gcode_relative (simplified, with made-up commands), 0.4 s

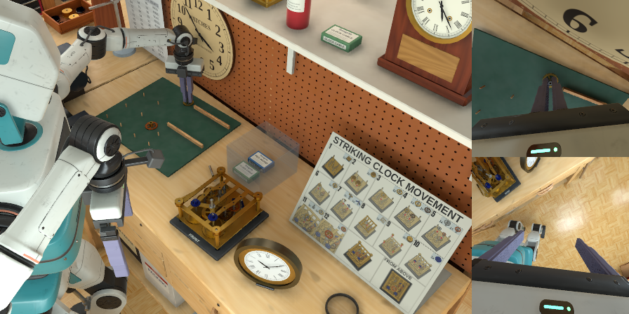R 301 -265 411, 0 0 -100, 0 -100 0, 128. L 422 646 31, 0 0 -100, 96 -29 0, 8. Base. Camera 465 -866 1199, 6 71 -70, 100 -10 -1

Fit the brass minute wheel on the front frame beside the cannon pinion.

T2 G91 G1 X1.5 Y-7.5 Z32.8 A0.0 B0.0 C0.0 S0.3
